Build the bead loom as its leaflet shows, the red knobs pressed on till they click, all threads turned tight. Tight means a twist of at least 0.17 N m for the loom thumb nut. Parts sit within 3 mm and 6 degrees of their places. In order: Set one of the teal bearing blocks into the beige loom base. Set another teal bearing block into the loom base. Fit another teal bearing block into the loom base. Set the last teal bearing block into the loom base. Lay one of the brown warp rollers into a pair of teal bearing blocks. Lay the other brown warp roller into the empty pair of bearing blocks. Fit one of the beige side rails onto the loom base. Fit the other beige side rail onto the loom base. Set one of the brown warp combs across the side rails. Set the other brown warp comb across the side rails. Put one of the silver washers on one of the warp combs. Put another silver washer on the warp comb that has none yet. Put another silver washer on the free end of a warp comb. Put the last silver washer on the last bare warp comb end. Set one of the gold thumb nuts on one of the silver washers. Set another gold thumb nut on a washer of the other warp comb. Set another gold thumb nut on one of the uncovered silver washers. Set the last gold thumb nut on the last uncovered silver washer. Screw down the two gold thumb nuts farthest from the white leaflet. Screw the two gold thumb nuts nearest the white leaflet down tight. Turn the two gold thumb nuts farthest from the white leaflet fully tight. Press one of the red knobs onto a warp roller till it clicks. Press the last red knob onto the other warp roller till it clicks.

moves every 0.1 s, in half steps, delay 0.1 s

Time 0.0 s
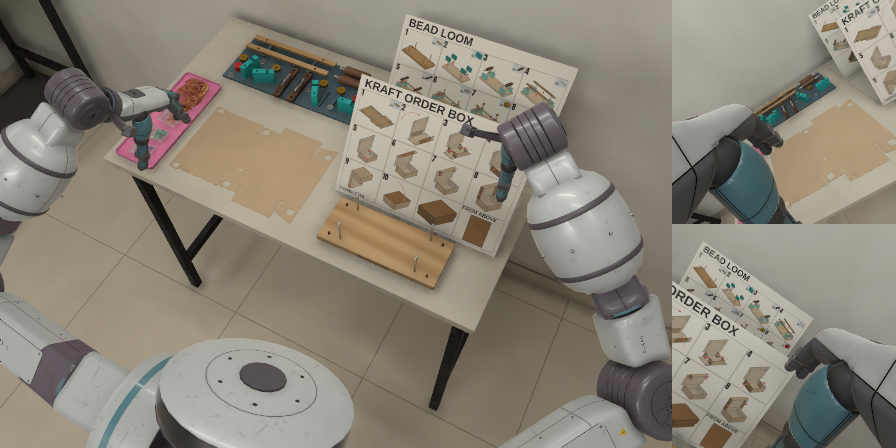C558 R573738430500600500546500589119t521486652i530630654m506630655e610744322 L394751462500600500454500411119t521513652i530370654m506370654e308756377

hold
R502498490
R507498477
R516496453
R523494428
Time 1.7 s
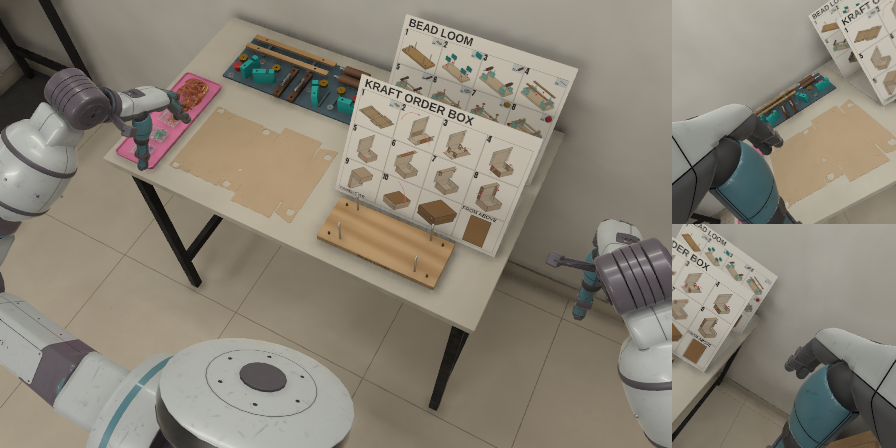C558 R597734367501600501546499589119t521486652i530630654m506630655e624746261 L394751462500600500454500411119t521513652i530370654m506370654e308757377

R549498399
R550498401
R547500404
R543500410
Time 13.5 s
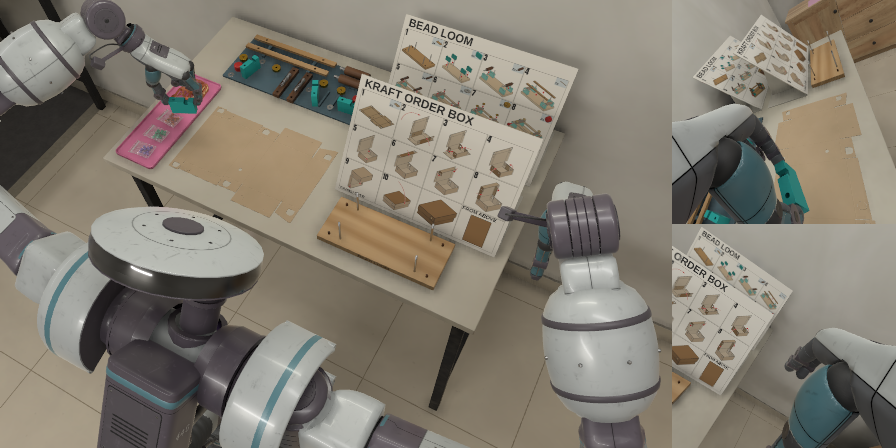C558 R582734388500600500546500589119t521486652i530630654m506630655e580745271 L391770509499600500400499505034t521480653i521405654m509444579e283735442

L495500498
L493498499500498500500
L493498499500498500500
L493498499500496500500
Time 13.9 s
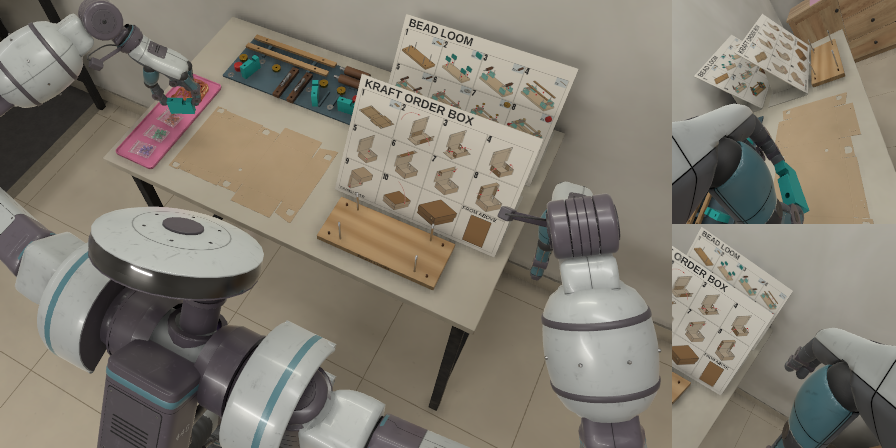C558 R582734388500600500546500589119t521486652i530630654m506630655e580745271 L390770508499600500400499504034t521480653i521405654m509444579e283736442

L492500497500496500500
L489498496500496500500e490504487
L488498497500496500500e490502487
L488498497500494500500e490504487
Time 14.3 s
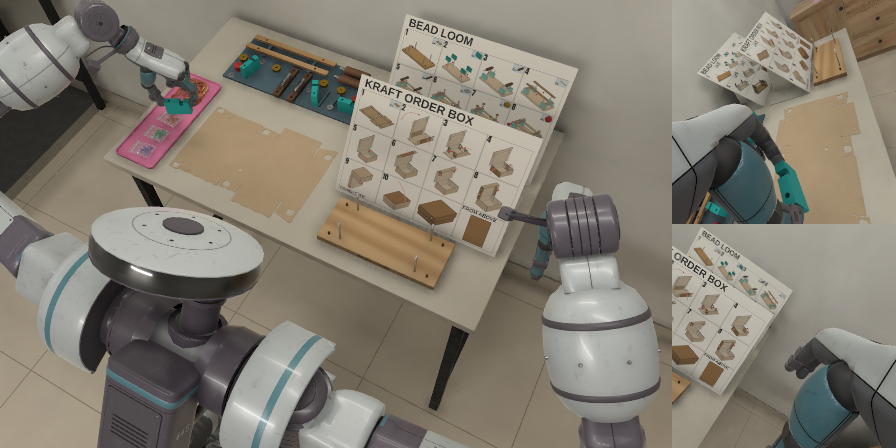C558 R582734388500600500546500589119t521486652i530630654m506630655e580745271 L388770508499600500400499501034t521480653i521405654m509444579e281737440

L489500496500494500500e490506487
L489500494500494500500e490508487
L489500494500494500500
L487500495500494500500
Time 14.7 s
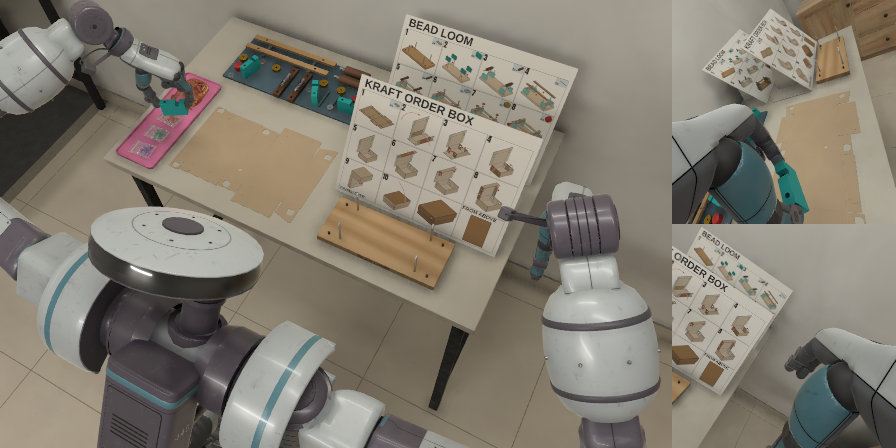C558 R582734388500600500546500589119t521486652i530630654m506630655e580745271 L386770507499600500400499497034t521480653i521405654m509444579e279738438

L487502495500494500500
L489500494500494500500
L490500493498494501500e492508488
L490500493501494502500e495508489
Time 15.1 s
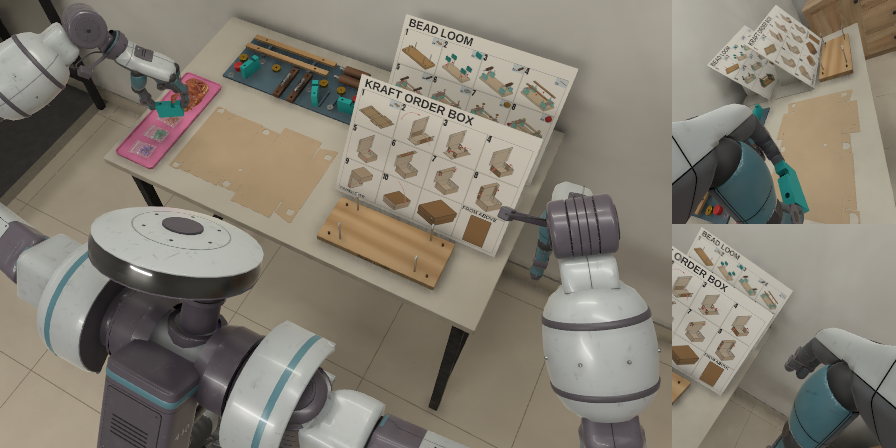C558 R582734388500600500546500589119t521486652i530630654m506630655e580745271 L384770506500600500400500493034t521480653i521405654m509444579e277742435

L490502493501494502500e493512490
L492504493500494500500t503481497e495520489
L494502492500494500500e494520492
L496504491500494500500e495520494
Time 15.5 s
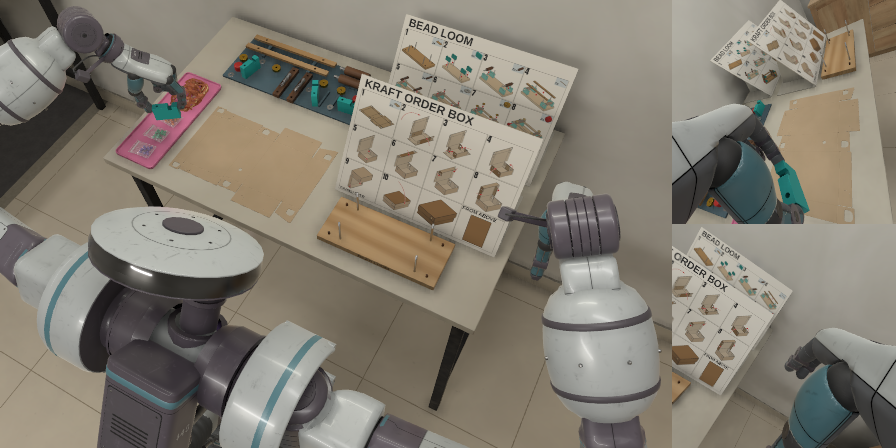C558 R582734388500600500546500589119t521486652i530630654m506630655e580745271 L382770504499600500401499488034t522480653i521405654m509444579e276744433

L496504491500494500500
L499504492500494500500
L500504491500494500500e497520497
Re502504504 L503504492498494501500e500524500
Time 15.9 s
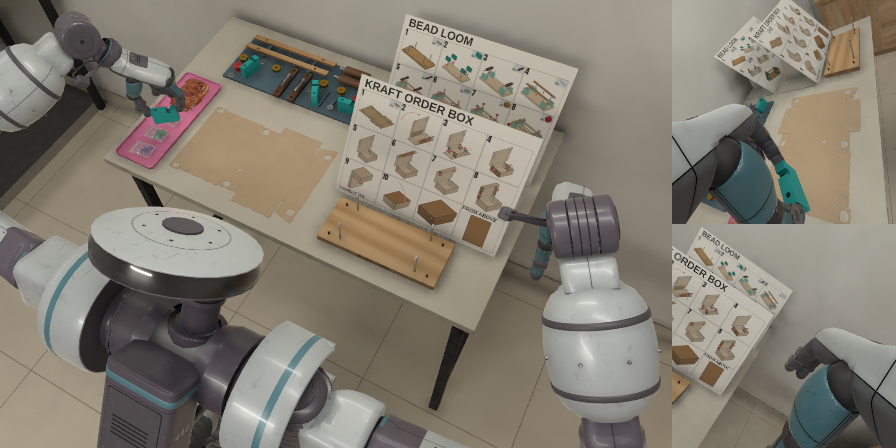C558 R582734388500600500546500589119t521486652i530630654m506630655e580745271 L381771502499600500401499484034t523480653i521405654m509444579e275749432

L505504491498494501500
L509502491500494500500t500481497
Re500498500 L514506487500494500500e505536506
L516506486500496500500e506536508
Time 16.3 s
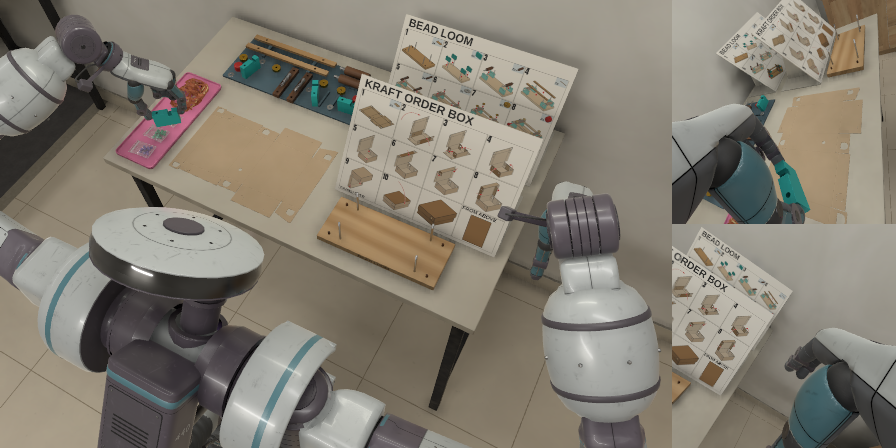C558 R582734388500600500546500589119t521486652i530630654m506630655e580745271 L382772501499600500402499481034t523479653i521405654m509444579e275752432

L518504487500496500500e506526508
L523504488500496500500e506508508
L524502489e506494508
L520500491500498500500e506496508
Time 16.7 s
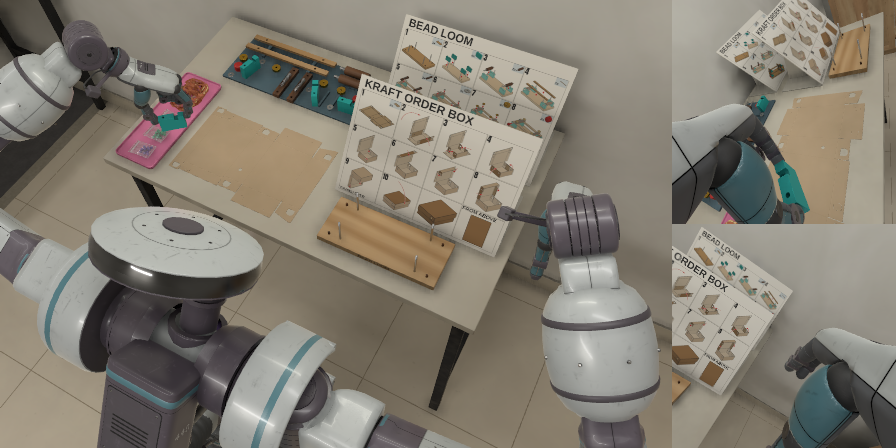C558 R581734388500600500546500589119t521486652i530630654m506630655e580745271 L386773499499600500403499478034t522479653i521405654m509444579e276757434

L518500492e506502508
L518500492e507512510
L519498494
L521498493
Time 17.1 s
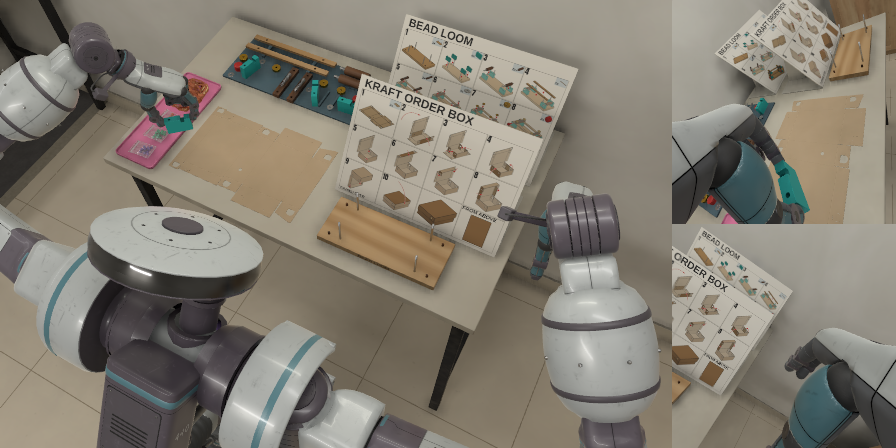C558 R581734388500600500546500589119t521486652i530630654m506630655e580745271 L391773496499600500403499477034t522479653i521405654m509444579e277757436

L525498491500498500500e515520519
L526498490e515514519
L527496488e515512519
L529494487e519512522
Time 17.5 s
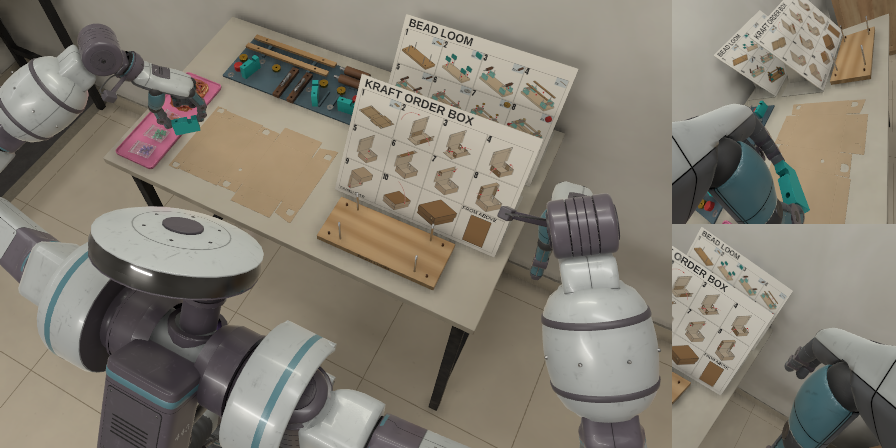C558 R582734388500600500546500589119t521486652i530630654m506630655e580745271 L396772495499600500403499476034t522479653i521405654m509444579e281762440

L530494489e519508522
L531494491e516506521
L530492489499502498500e519504522
L529492487e518502520
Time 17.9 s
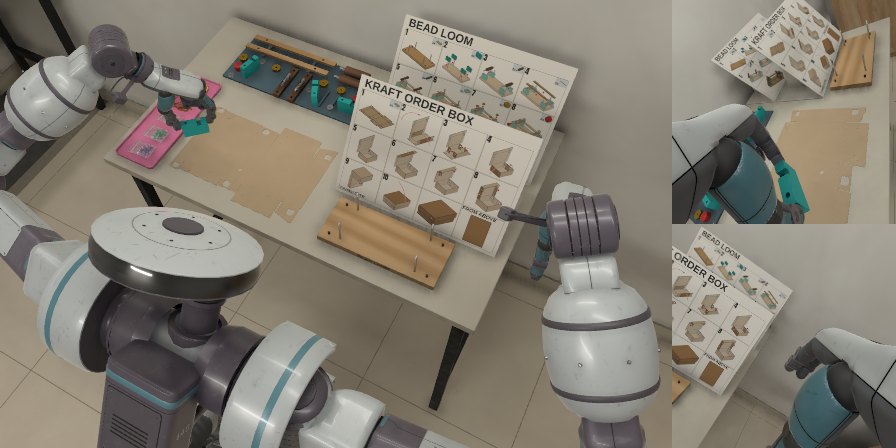C558 R582734388500600500546500589119t521486652i530630654m506630655e580745271 L402771492499600500403499476034t522479653i521405654m509444579e284764444

L527492488e517498519
L527492488e517496519
L527490488e517494519
L527492488500502500500e514494518
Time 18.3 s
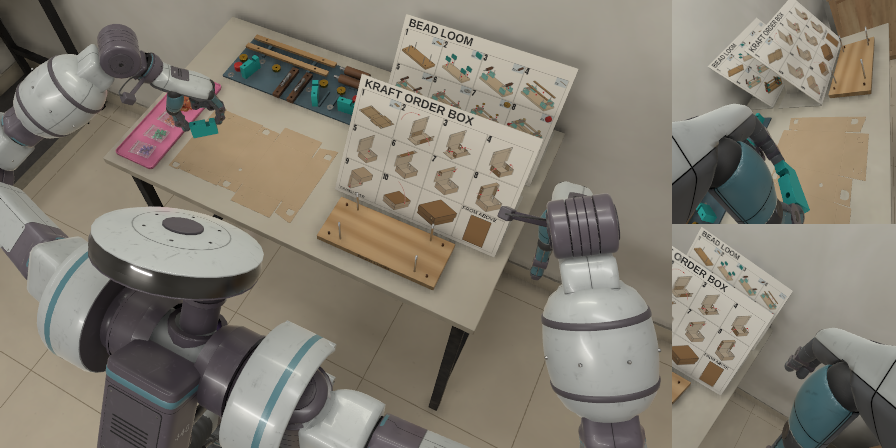C558 R582734388500600500546500589119t521486652i530630654m506630655e580745271 L408769490499600500403499477034t522479653i521405654m509444579e288764449

L526492489e517494519
L524492489e514494516
L522490490e513490514
L520490491e516490515
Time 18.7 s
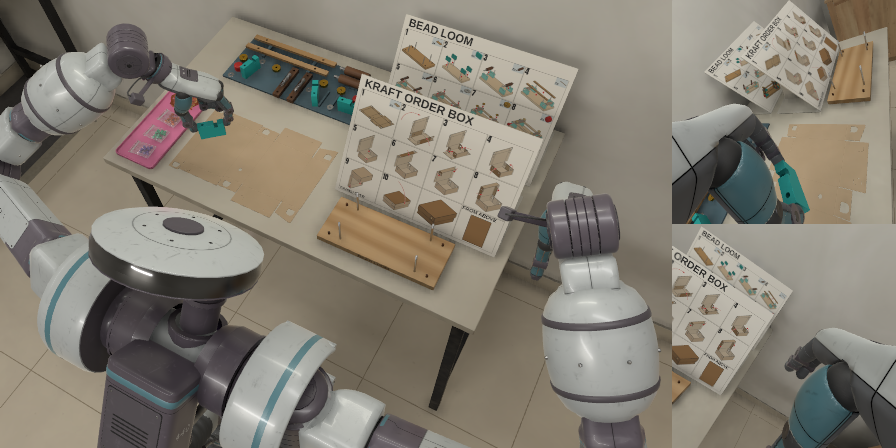C558 R582734388500600500546500589119t521486652i530630654m506630655e580745271 L413768488499600500403499478034t522479653i521405654m509444579e291763452

L519492489e512492512
L517494490e511492510
L516492493e509492509
L515494493500502500500e509490509
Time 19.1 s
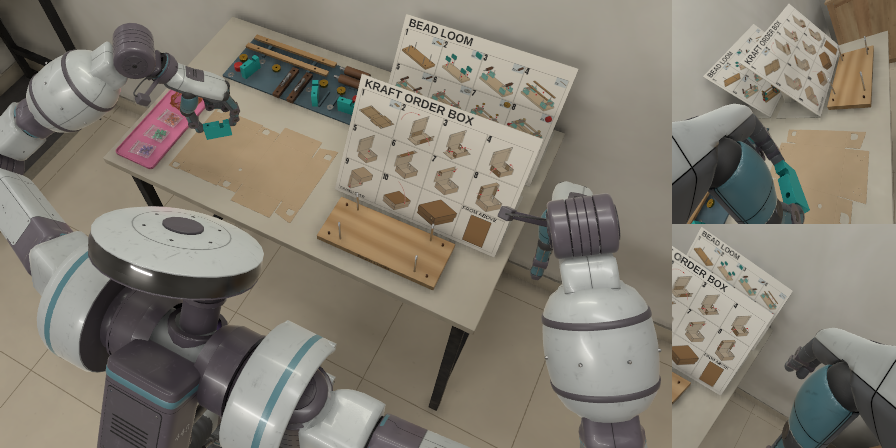C558 R582734388500600500546500589119t521486652i530630654m506630655e580745271 L417766486499600500403499478034t522479653i521405654m509444579e294761455

L514494492e509492509
L512494492e508492507
L510496493e504494505
L507496497
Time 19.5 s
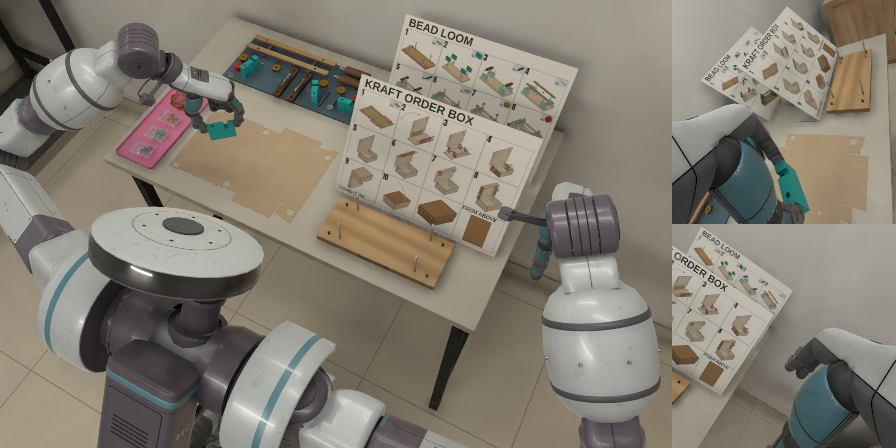C558 R582734388500600500546500589119t521486652i530630654m506630655e580745271 L420765484499600500402499478034t522479653i521405654m509444579e296760457

L505496498
L504498498
L504498498
hold
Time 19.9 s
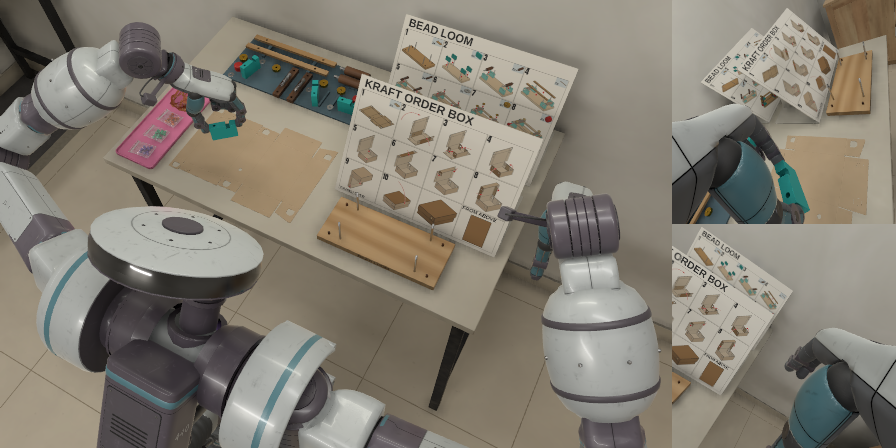C558 R582734388500600500546500589119t521486652i530630654m506630655e580745271 L421764484499600500402499478034t522479653i521405654m509444579e297759458

hold
hold
L516502493500504500500
L538504483500506500500e532506527
L572506470500512500500e562512549
